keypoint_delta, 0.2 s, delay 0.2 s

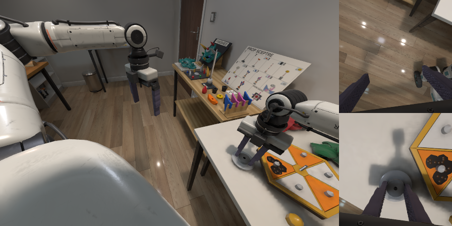R 294 438 252, 0 100 0, 66 0 -75, 40. L -102 314 425, 0 100 0, 74 0 -67, 128. Base. Camera 466, 0 64 77, 100 0 0

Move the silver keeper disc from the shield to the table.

R501507500487501514511501487 L500500500 B500500500
